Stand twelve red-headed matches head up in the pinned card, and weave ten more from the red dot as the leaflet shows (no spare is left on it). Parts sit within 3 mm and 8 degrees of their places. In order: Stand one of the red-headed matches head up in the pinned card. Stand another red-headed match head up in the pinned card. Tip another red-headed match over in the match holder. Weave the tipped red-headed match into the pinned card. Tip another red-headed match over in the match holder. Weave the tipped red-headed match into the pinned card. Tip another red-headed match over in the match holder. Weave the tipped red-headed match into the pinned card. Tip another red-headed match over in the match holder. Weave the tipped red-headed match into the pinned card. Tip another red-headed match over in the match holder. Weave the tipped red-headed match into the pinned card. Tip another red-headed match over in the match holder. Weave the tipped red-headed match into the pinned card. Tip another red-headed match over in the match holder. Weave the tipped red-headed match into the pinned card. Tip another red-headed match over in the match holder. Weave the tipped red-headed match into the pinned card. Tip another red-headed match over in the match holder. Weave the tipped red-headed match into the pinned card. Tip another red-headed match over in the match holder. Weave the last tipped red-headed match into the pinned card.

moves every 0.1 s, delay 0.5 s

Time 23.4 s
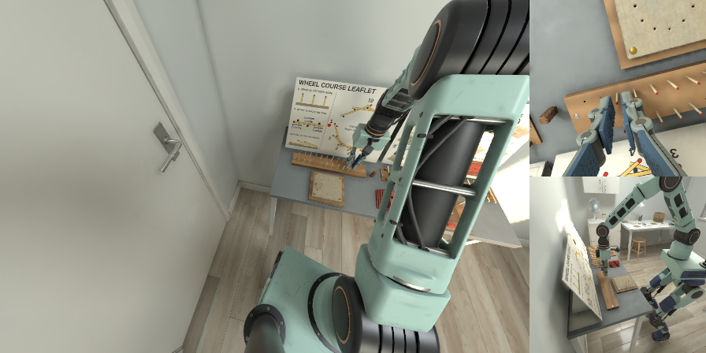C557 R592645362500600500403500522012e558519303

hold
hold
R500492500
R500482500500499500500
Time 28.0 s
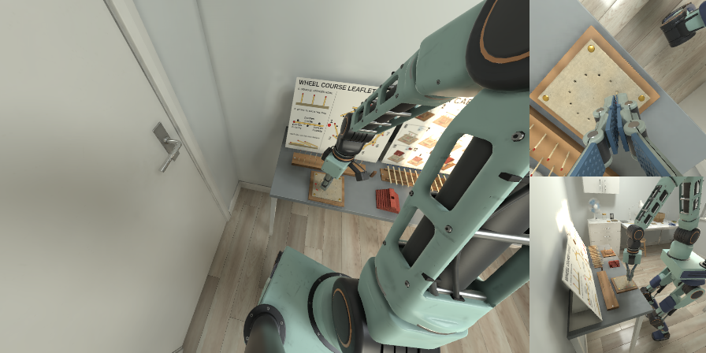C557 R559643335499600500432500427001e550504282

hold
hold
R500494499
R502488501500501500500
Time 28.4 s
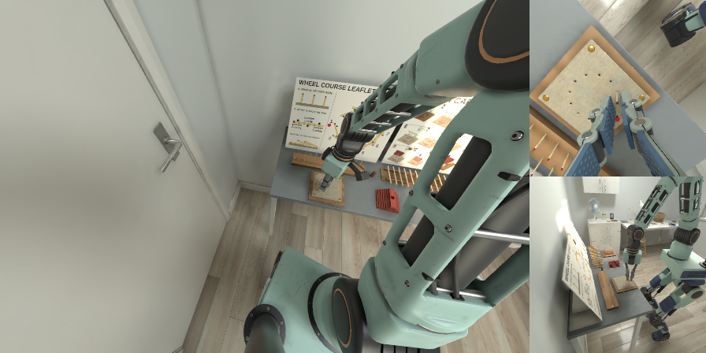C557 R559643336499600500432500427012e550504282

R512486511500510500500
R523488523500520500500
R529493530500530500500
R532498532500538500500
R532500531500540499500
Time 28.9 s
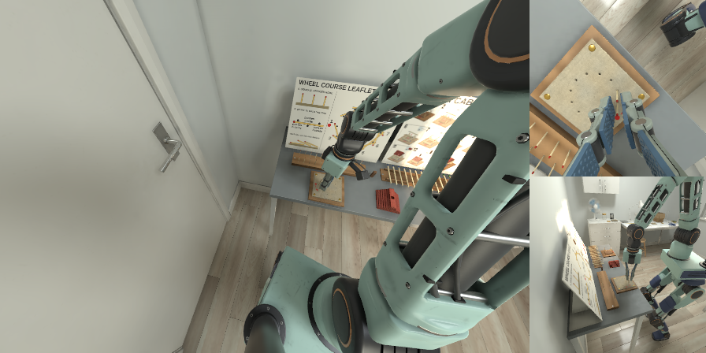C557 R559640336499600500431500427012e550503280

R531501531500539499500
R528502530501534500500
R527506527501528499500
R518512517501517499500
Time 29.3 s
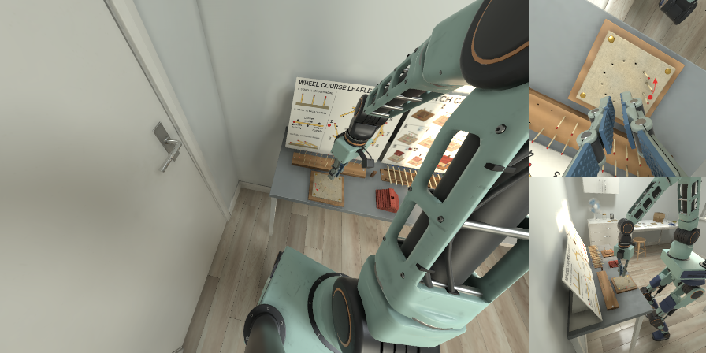C557 R569637346499600500410499456012e551505284

R509517509501509500500
R504515503
R501511501
hold
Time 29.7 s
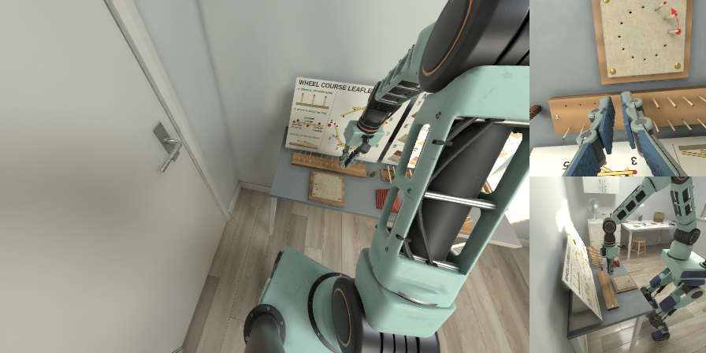C557 R584638361499600500401500514012e553514298

hold
R500500500
hold
R500500500500500500488
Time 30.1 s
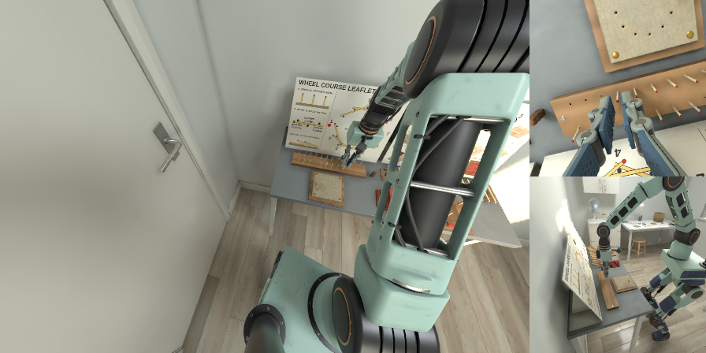C557 R586644363499600500403499522012e555519303

hold
hold
hold
hold
hold
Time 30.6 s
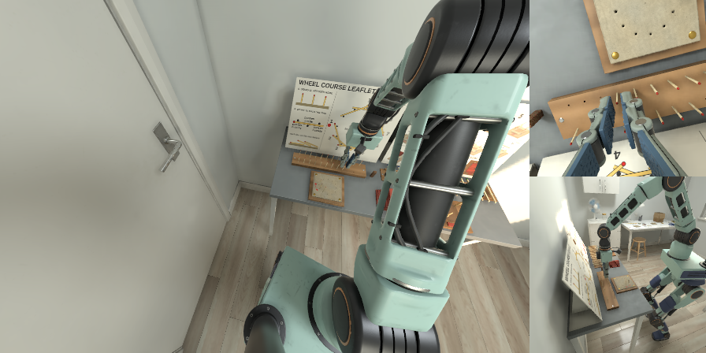C557 R586645363499600500402499522012e555519303

hold
hold
R500491500
R499480499500498499500
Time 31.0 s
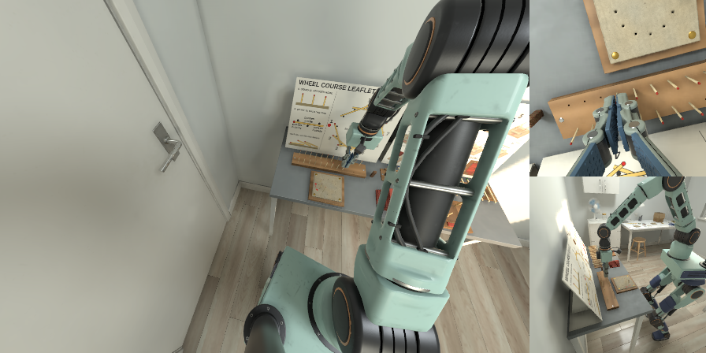C557 R586645363499600500402499522001e555519303

R496468496500488499500
R492464490499476500500
R486474481499465501500e497480474
R479490473499458501500
R476499471499456500500
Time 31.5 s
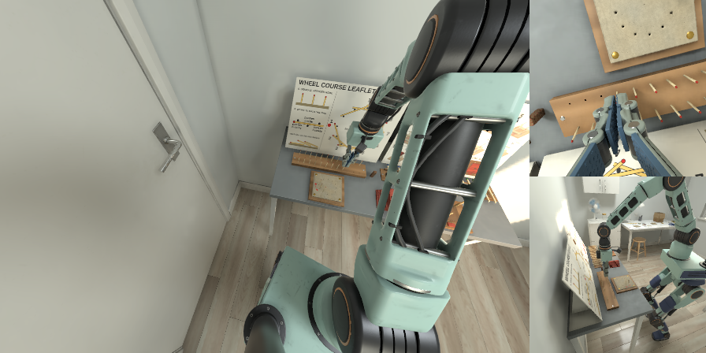C557 R586640363500600501402500521001e554517300

R477500471499456500500
R477500471499456500500
R477500471499456500500
R476503469499458501500
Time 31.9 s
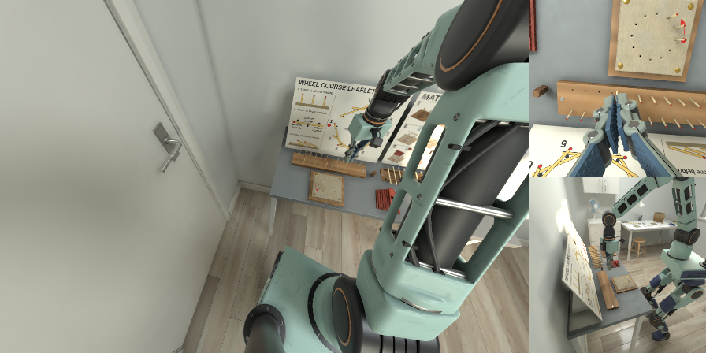C557 R581630357500600501402500480001e554510292

R477508470499464501500
R485517480499478500500
R493523492499490500500
R498521499
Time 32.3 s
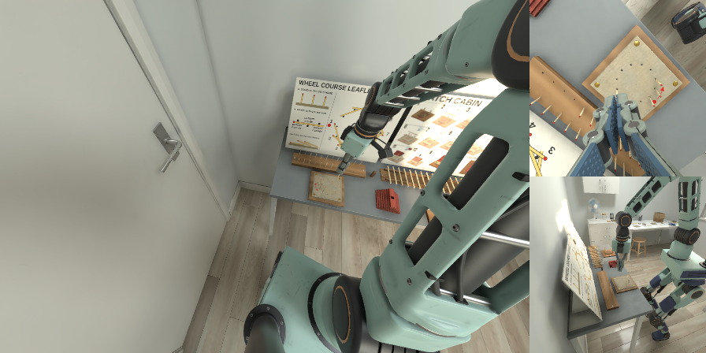C557 R571630344500600501437501422001e553503280

R500513500
R500507499
R500503500
R500501500
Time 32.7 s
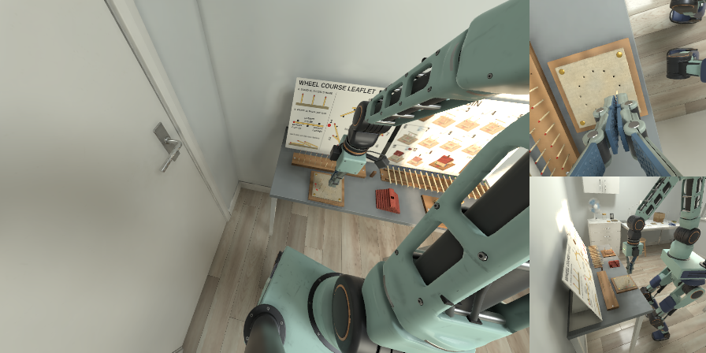C557 R563637333500600500478500402001e553501275

hold
hold
R500502500
R500503500
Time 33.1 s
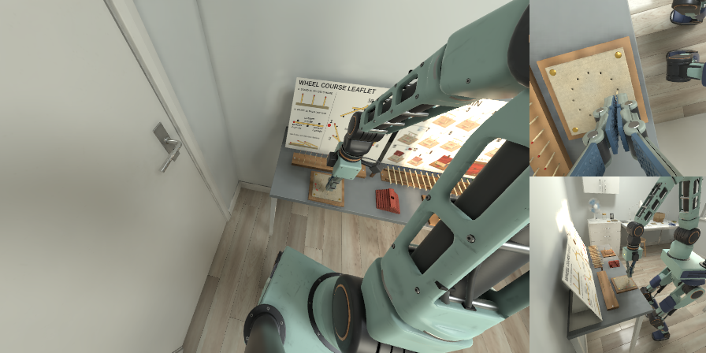C557 R563640333500600500478500402001e553502278

R500504500
R500504500
hold
hold
hold
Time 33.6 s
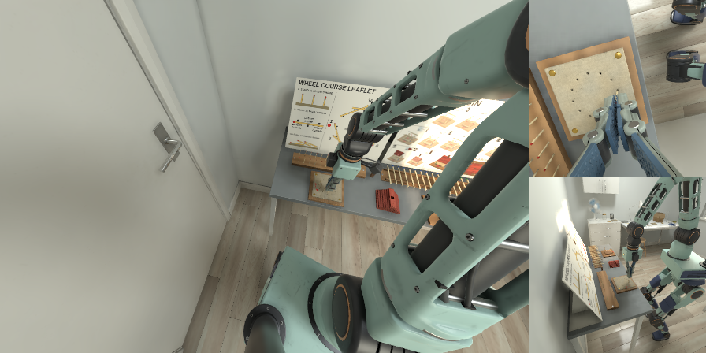C557 R563641333500600500478500402001e553502278

R500502500
R500504500
R500504500
R500504500
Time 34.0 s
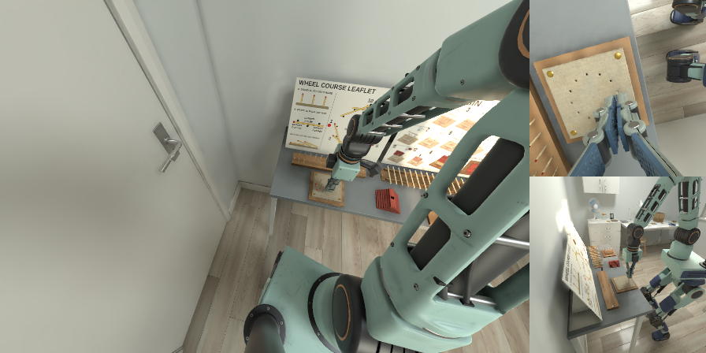C557 R563642333500600500478500402001e554503279

hold
hold
R500500500
hold
hold
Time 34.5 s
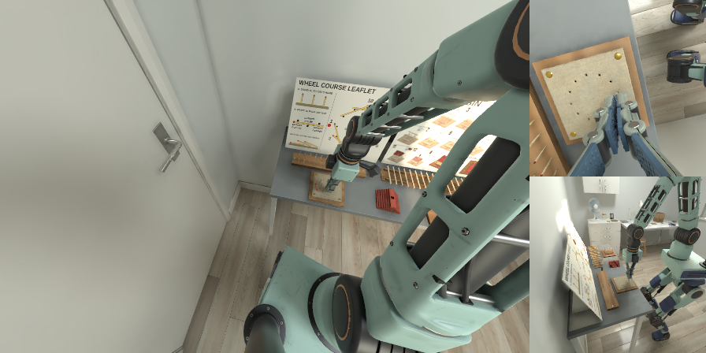C557 R563643333500600500478500402001e554503280

hold
R500500501500500500510
R500500501500500500506
hold
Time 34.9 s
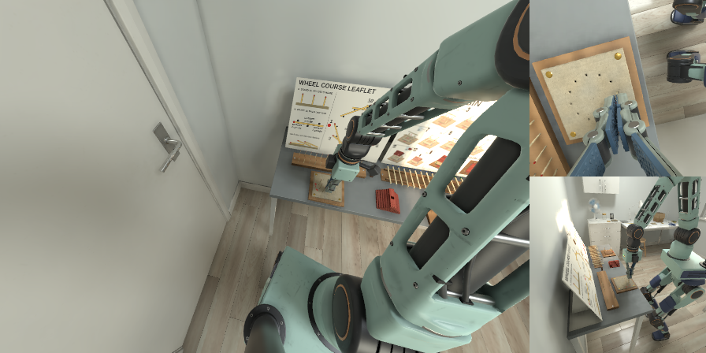C557 R563643333500600500478500402001e554503280

hold
hold
hold
R500494500
R501487502500502500500
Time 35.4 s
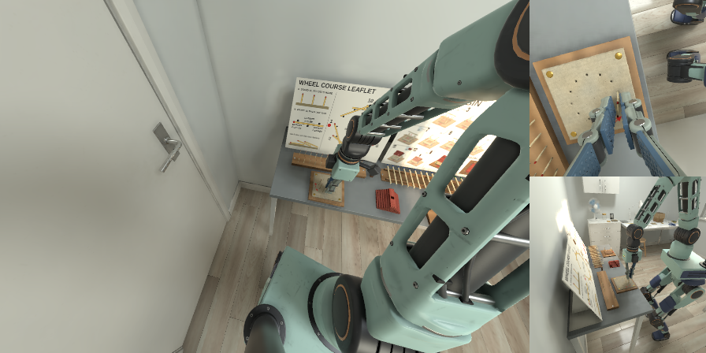C557 R563643333500600500478500403014e554503280

R508486513500515500500
R514489525500528500500
R516495529500536500500
R515498527500541500500
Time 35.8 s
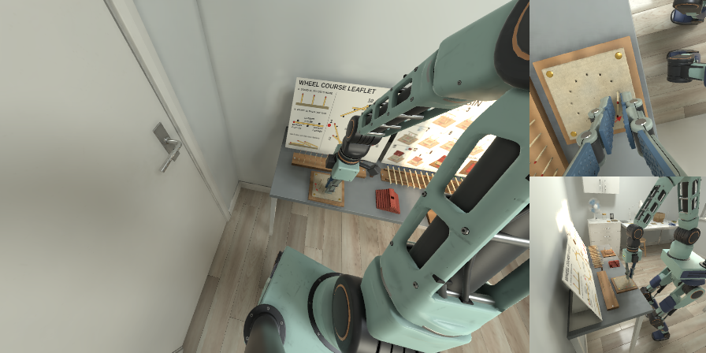C557 R563642333500600500478500402012e554503279

R514500525501542500500
R514500525501542499500
R514500524500542499500
R514500525501541499500
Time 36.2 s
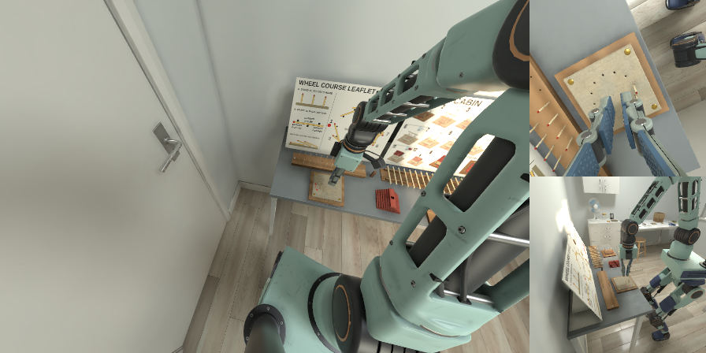C557 R568637342500600500444500417012e553504282

R515502526501539500500
R514505525501534500500e495516522
R511512519501524499500
R506517511501513499500
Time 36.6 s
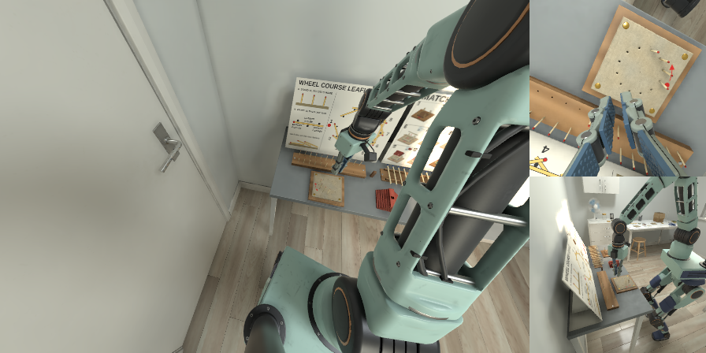C557 R573637352500600500408500460012e553508289

R503515504501505500500
R501510501
R500506500500500500500
hold
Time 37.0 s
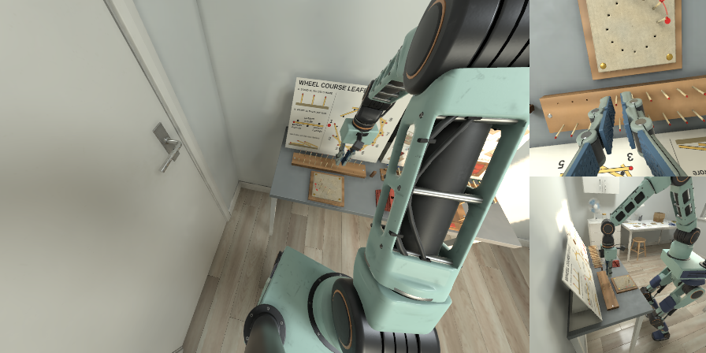C557 R579640363500600500402500517012e550516300

hold
hold
R500500500500500500488
hold
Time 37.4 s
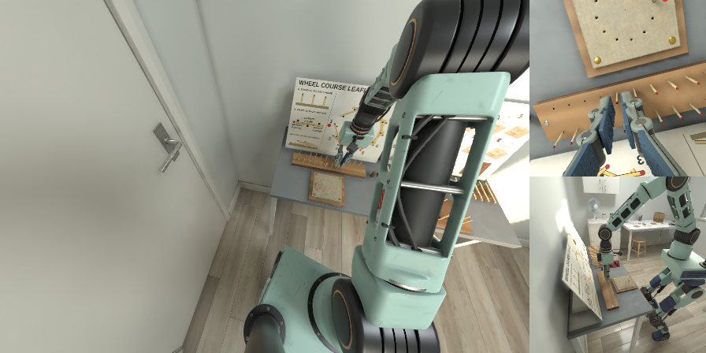C557 R580645364500600500402500522012e551519303

hold
hold
hold
hold
hold
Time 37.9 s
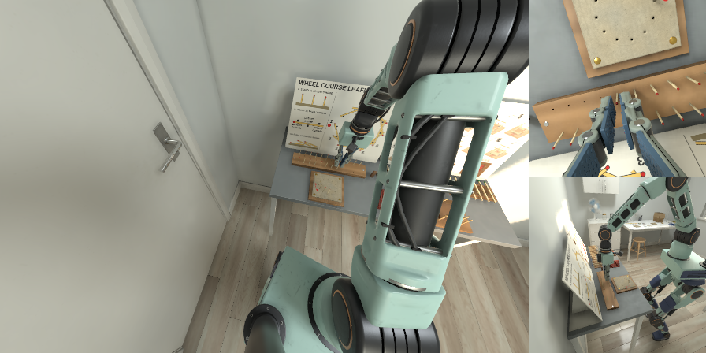C557 R580645364500600500402500522005e551519303

hold
R500491500
R499480499500502500500
R498468495500509500500
R496464488500517500500
R490475474500529500500
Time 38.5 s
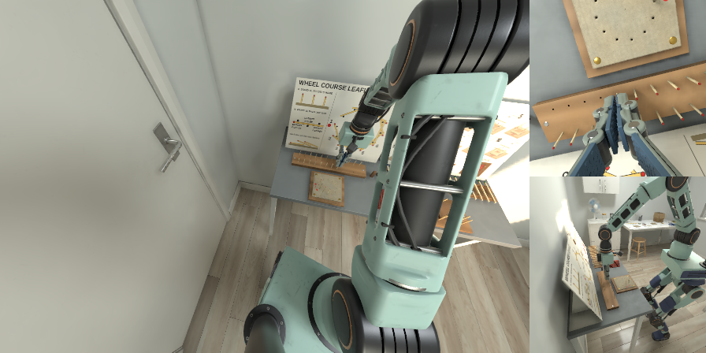C557 R580645364500600500402500522001e551519303

R485490461500539500500
R483498456500542500500
R483500455499543500500
R484504458499537500500
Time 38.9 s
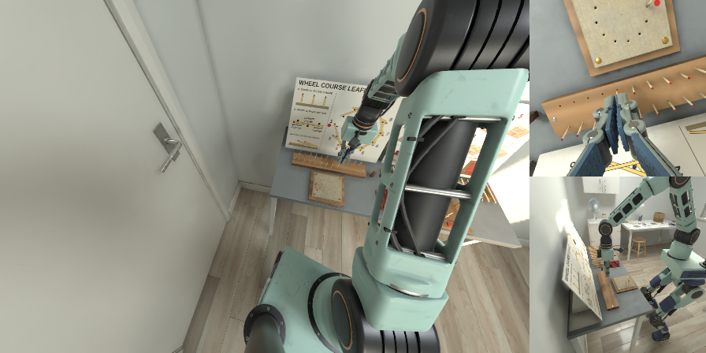C557 R580635363500600500405500531001e549513296

R485510462499530500500
R491518476499517501500
R497523492499506501500
R500519499
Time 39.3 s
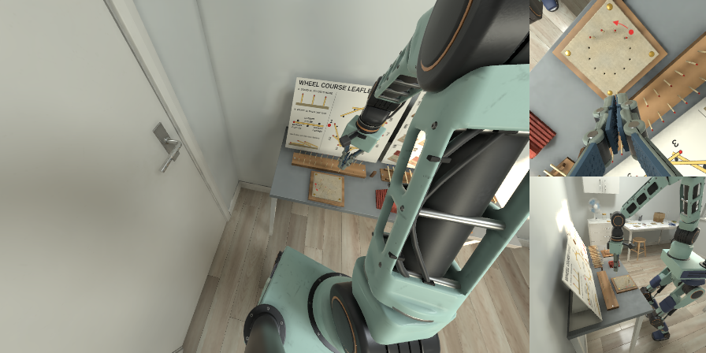C557 R574630346500600501438499578001e542504282

R500511500
R500506499
R500504500
hold
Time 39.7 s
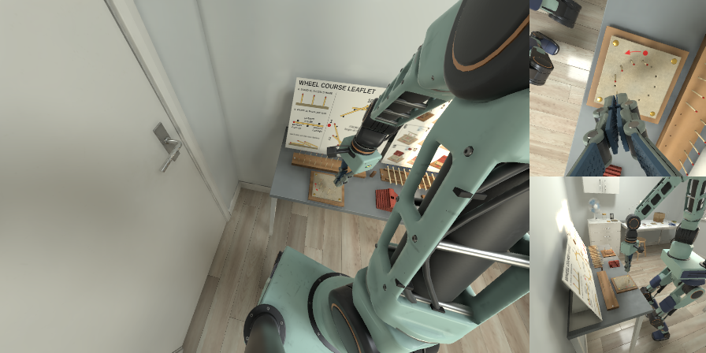C557 R569636333500600500470500595001e541503280

hold
hold
R501500501
R502500501
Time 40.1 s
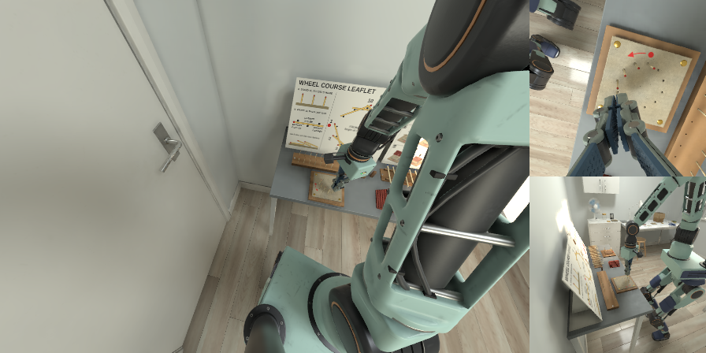C557 R569641333500600500470500596001e541504283

R502501500
hold
R500500500
hold
hold
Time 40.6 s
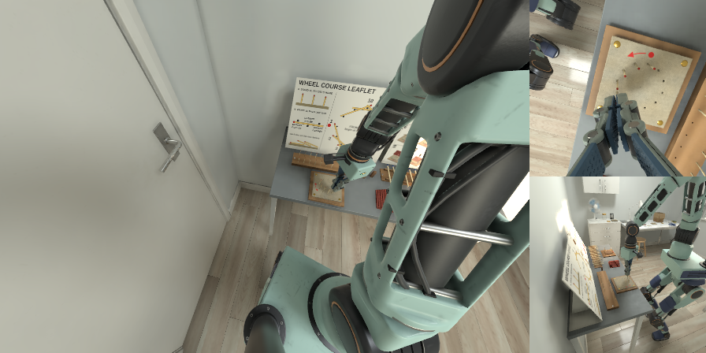C557 R569641333500600500470500596001e541504283

R500501500
R500502500
R500503500
R500503500
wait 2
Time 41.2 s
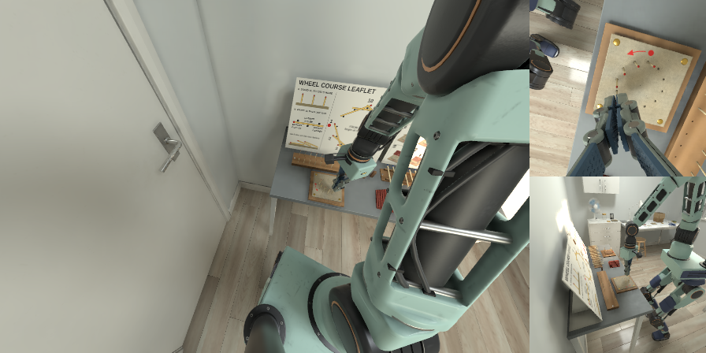C557 R569641333500600500470500596001e541505283

hold
R500502500
R500504500
R500505500
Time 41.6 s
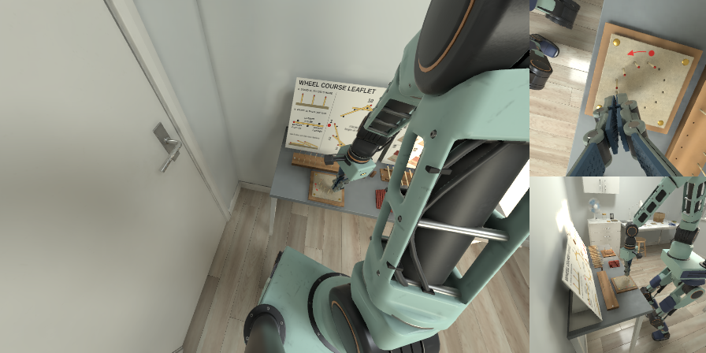C557 R569642333500600500470500595001e541505284

R500506500
hold
hold
R500506500
R500507500
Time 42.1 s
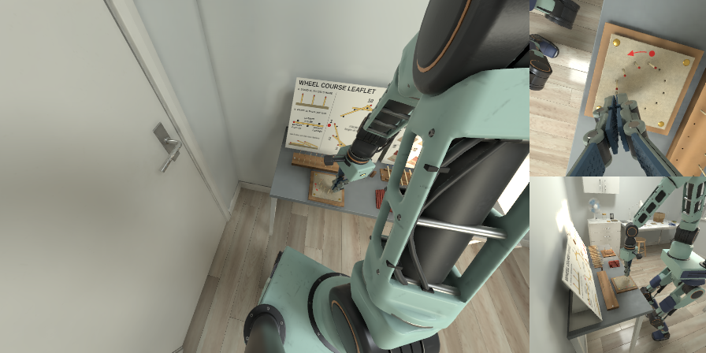C557 R569643333500600500470500596001e541505285

hold
hold
hold
R500500500
hold
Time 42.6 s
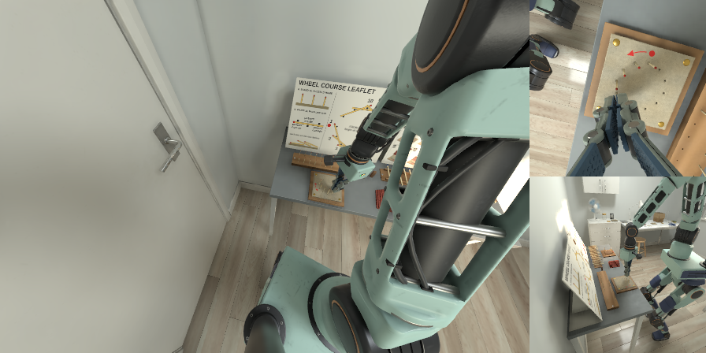C557 R569643333500600500470500596001e541505285

hold
hold
R500500501500500500510
R500500500500500500506
R500500500
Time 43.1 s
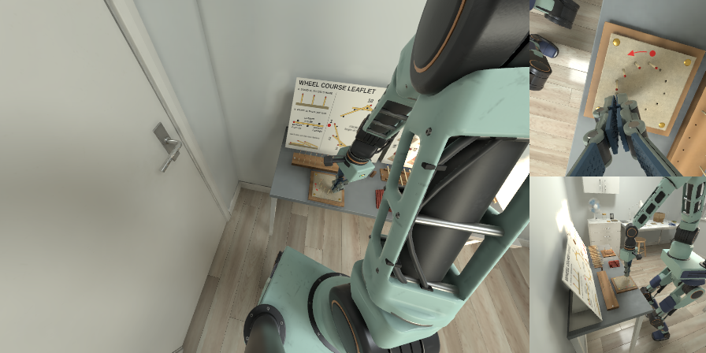C557 R569644333500600500470500596001e541506285

hold
hold
hold
R500495500
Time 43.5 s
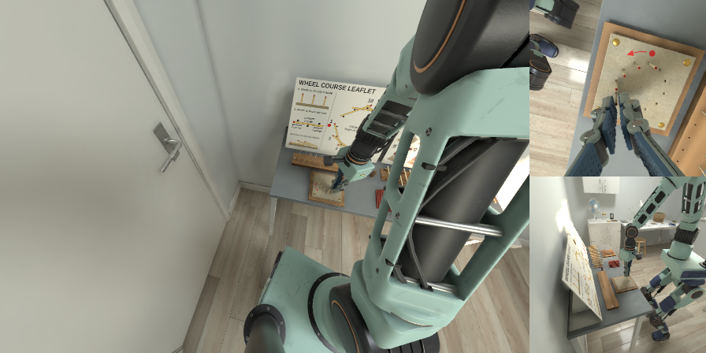C557 R569644333500600500470500596016e541506285

R501489502500498500500
R503485514500489500500
R505486528500479500500
R506492536500470500500
R506497537500463500500
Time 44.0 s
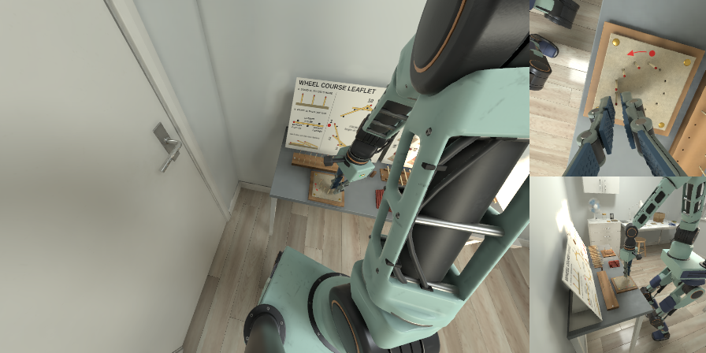C557 R569643333500600500470500596012e541505284

R506500537500460500500
R506501537500461500500
R506503536500465500500
R505506531500472500500
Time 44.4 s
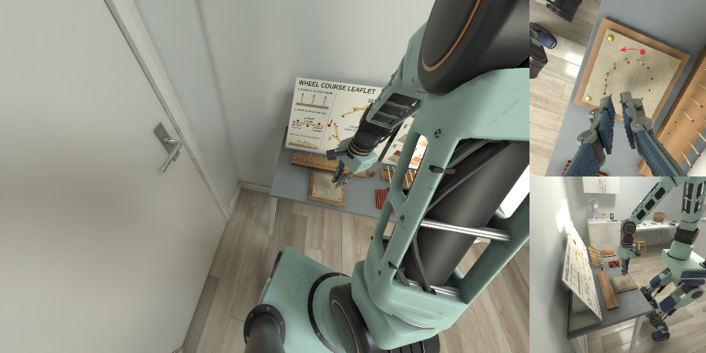C557 R571638341500600500450500587012e543506287

R503512521501482500500
R502517511501492500500
R501514504501498500500
R500509501
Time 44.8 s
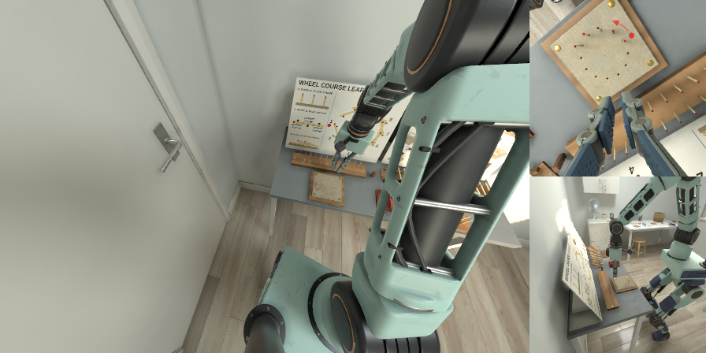C557 R573637356500600500413500550012e547511294

R500504500
R500502500
hold
hold
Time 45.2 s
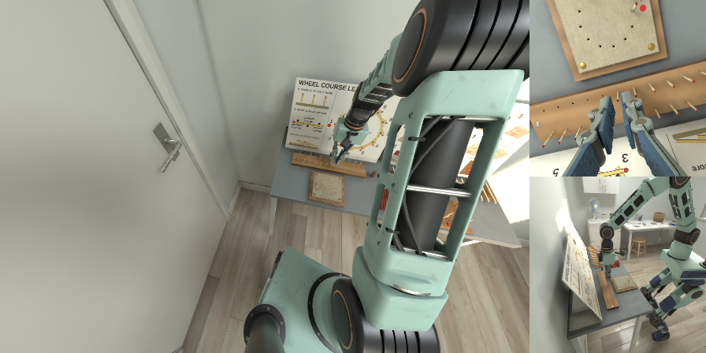C557 R574643366500600499402500522012e551518302

R500499499500500500488
hold
R500500500
hold
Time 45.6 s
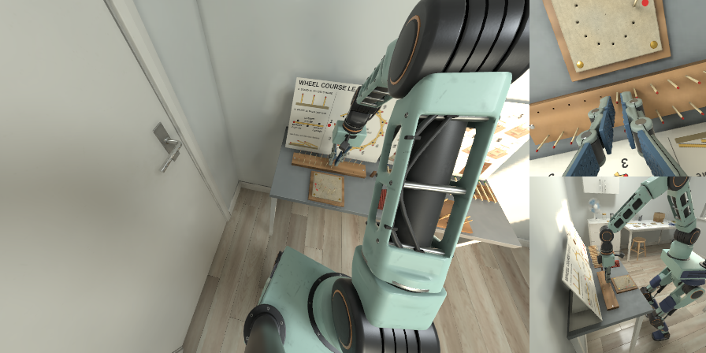C557 R575645366500600500403500522012e551518303

hold
hold
hold
hold
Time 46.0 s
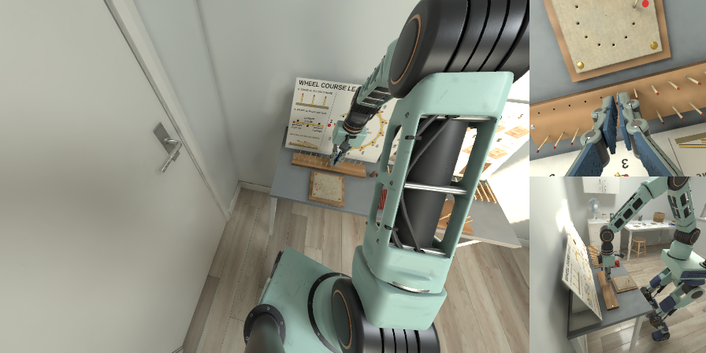C557 R574645366500600500403500522002e551518303

R500493500
R500483500
R500471497500503500500
R500466492500508500500
R499474476500515500500
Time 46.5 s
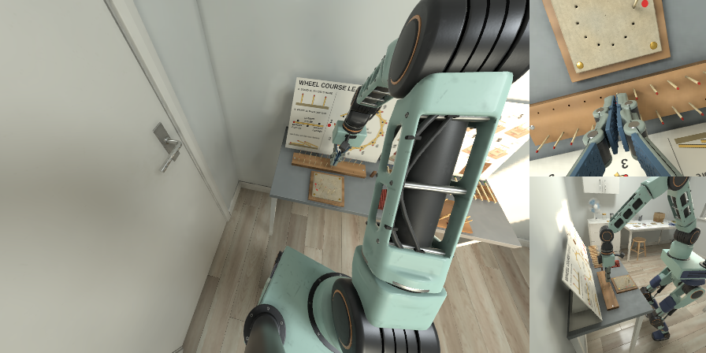C557 R574645366499600500403500522001e551518303

R498487461500521500500
R498495453500524500500
R497500452499523500500
R497506459499518500500e493489479
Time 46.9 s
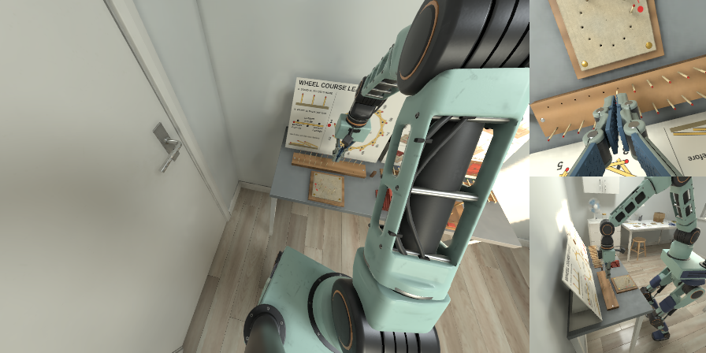C557 R575634364500600501404500528001e550513296

R498512467499513500500
R499518481499507500500
R500521493
R500518500
